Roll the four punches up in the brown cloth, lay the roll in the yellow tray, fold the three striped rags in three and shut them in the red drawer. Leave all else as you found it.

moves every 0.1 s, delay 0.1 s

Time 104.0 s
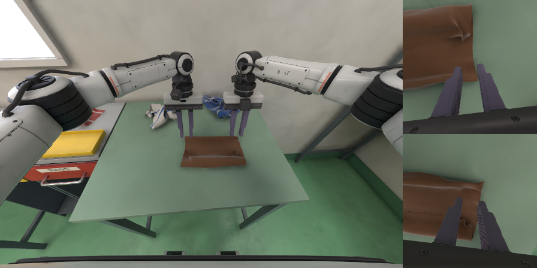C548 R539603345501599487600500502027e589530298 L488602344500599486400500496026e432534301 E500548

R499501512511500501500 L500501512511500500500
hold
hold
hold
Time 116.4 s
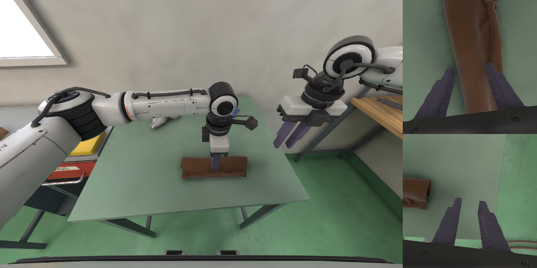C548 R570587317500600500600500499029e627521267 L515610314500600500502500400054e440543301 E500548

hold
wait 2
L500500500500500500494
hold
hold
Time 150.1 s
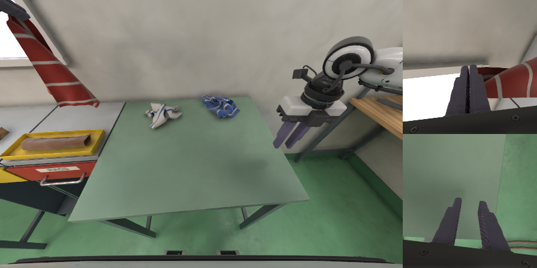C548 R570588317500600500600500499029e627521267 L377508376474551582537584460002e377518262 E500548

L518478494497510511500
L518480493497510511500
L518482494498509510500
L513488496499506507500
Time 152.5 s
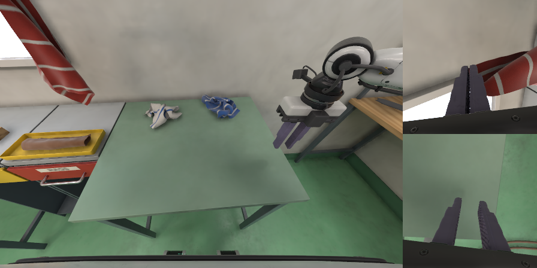C548 R570588317500600500600500499029e627521267 L387498372478550584513587452002e379513263 E500548

hold
hold
hold
hold
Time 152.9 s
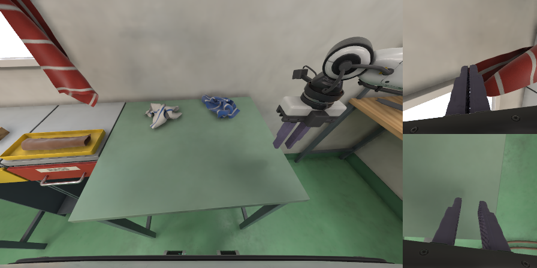C548 R570588317500600500600500499029e627521267 L387498372478550584513587452002e379513263 E500548

hold
hold
hold
hold
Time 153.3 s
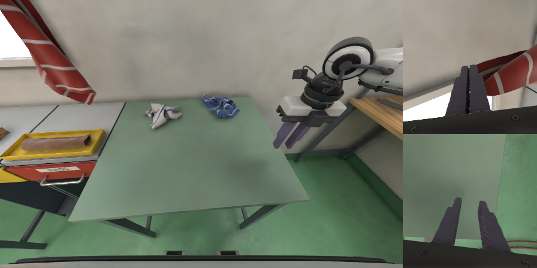C548 R570588317500600500600500499029e627521267 L387498372478550584513587452002e379513263 E500548

hold
hold
hold
hold
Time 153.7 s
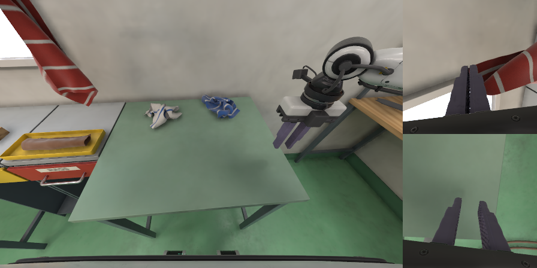C548 R570588317500600500600500499029e627521267 L387498372478550584513587452002e379513263 E500548

hold
hold
hold
hold
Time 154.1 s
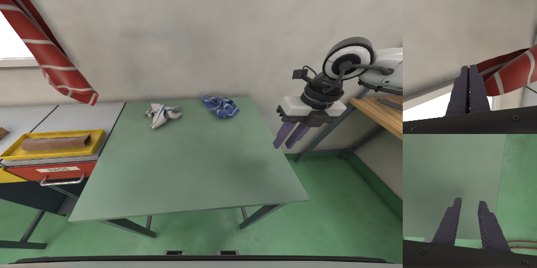C548 R570588317500600500600500499029e627521267 L387498372478550584513587452002e379513263 E500548

hold
L512501495498504504500
L524502490496509508500
L530501488496511509500
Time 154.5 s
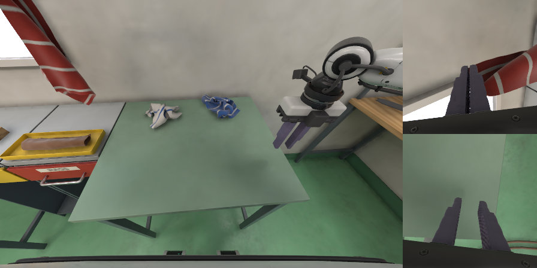C548 R570588317500600500600500499029e627521267 L392499370480551584505586449002e379512263 E500548

L531502488496511509500
L532503488496512510500
L533503488496512510500
L534503488497512510500
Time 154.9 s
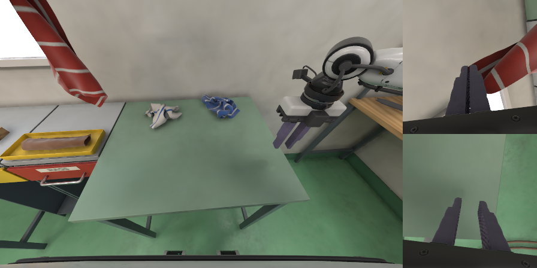C548 R570588317500600500600500499029e627521267 L406500365487553584483582445002e379512263 E500548

L534504488497513510500e502495500
L533504489496514511500e503494501
L534504489496514511500e504494503
L535505490497514511500
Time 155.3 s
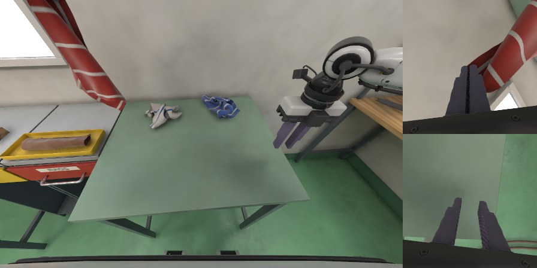C548 R570588317500600500600500499029e627521267 L421501360495556583459574447002e380509264 E500548

L534506490498514511500
L534506491498514511500
L534507491497514510500
L533507491498514510500
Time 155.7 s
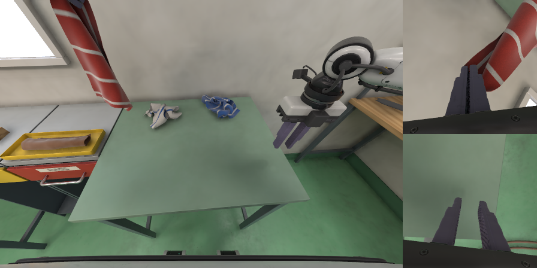C548 R570588317500600500600500499029e627521267 L436504356503558581437564456002e383508267 E500548

L532507491499514511500
L531507492499514510500
L531507493499514510500
L531508493499513510500e508494507
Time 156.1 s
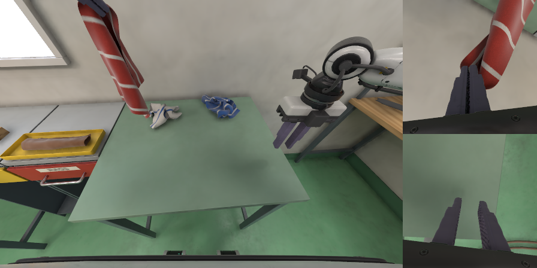C548 R570588317500600500600500499029e627521267 L450507352510561579419551471002e386506270 E500548

L530508493499513509500e509493506
L528507494500513509500
L527508495500513508500
L526508495500512508500
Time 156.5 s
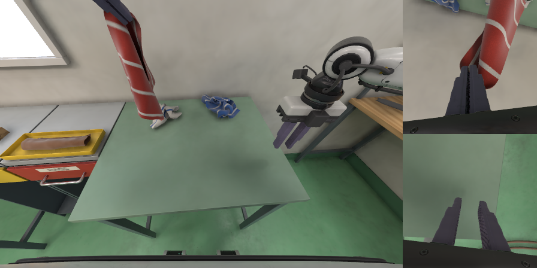C548 R570588317500600500600500499029e627521267 L463511349517563576409539488002e390504274 E500548

L522507496500511507500
L513505498500507504500
L504501499
hold
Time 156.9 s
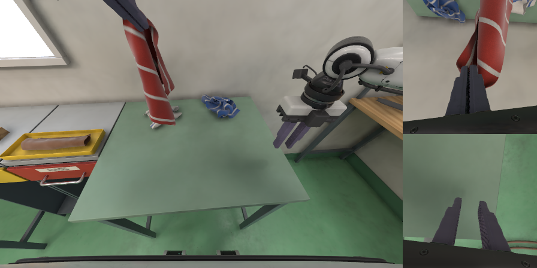C548 R570588317500600500600500499029e627521267 L469513348520564574406533497002e392504276 E500548

hold
hold
hold
hold
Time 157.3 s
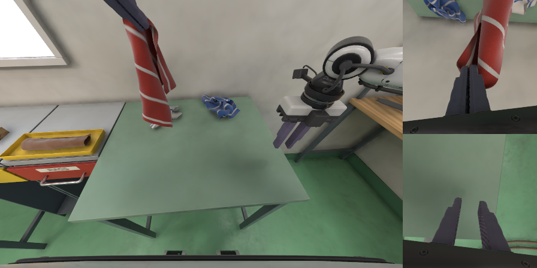C548 R570588317500600500600500499029e627521267 L469513348520564574406533497002e392504276 E500548

hold
hold
hold
hold
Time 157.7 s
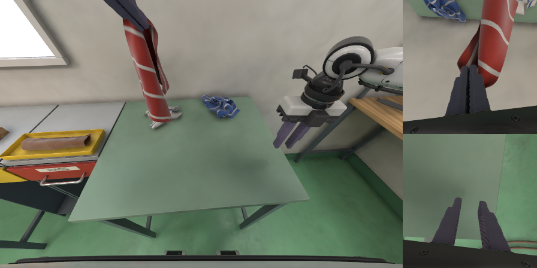C548 R570588317500600500600500499029e627521267 L469513348520564574406533497002e392504276 E500548

hold
hold
hold
hold
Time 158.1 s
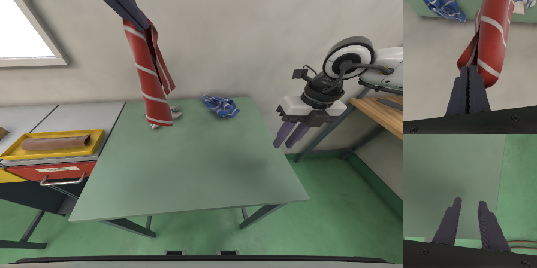C548 R570588317500600500600500499029e627521267 L469513348520564574406533497002e392504276 E500548

hold
hold
hold
hold
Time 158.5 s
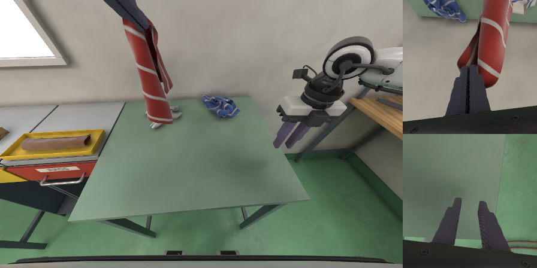C548 R570588317500600500600500499029e627521267 L469513348520564574406533497002e392504276 E500548

hold
hold
hold
hold
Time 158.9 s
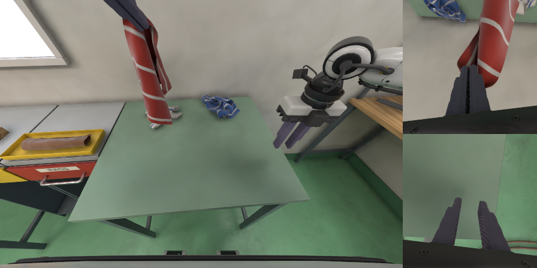C548 R570588317500600500600500499029e627521267 L469513348520564574406533497002e392504276 E500548

hold
hold
hold
hold
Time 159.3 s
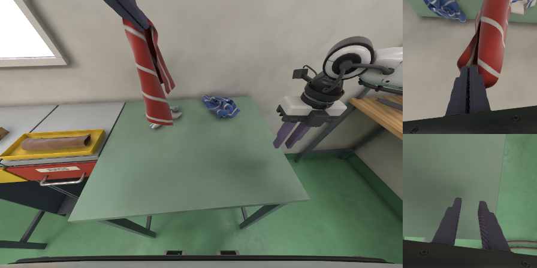C548 R570588317500600500600500499029e627521267 L469513348520564574406533497002e392504276 E500548

hold
hold
hold
hold
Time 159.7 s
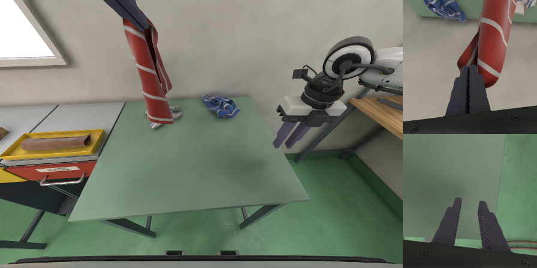C548 R570588317500600500600500499029e627521267 L469513348520564574406533497002e392504276 E500548

hold
hold
hold
hold
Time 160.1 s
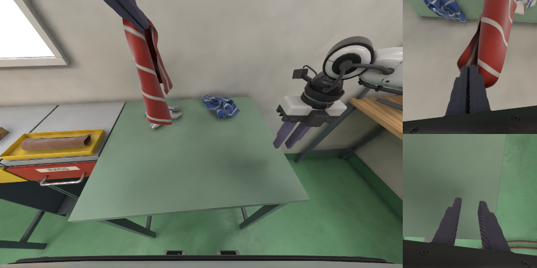C548 R570588317500600500600500499029e627521267 L469513348520564574406533497002e392504276 E500548

hold
hold
hold
hold
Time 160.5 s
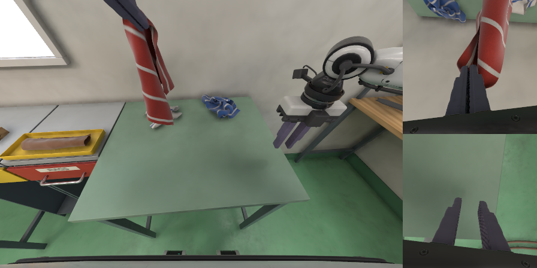C548 R570588317500600500600500499029e627521267 L469513348520564574406533497002e392504276 E500548

hold
hold
hold
hold
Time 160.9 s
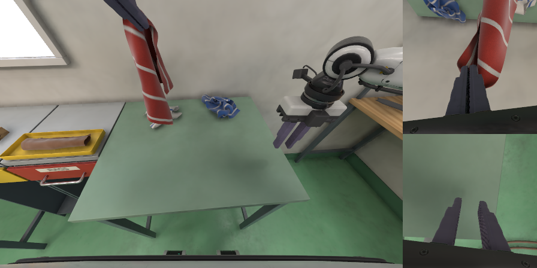C548 R570588317500600500600500499029e627521267 L469513348520564574406533497002e392504276 E500548

R497498503499495503500
R494495506499491507500
R492494508499489510500
R491494508500488511503
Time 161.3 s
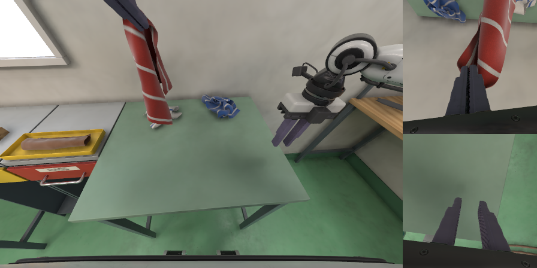C548 R568586319491600498599510510029e627522267 L469513348520564574406533497002e393504276 E500548

R490494508500488510500
R490493507501488510500
R489493508501488511500
R489493509501488512500
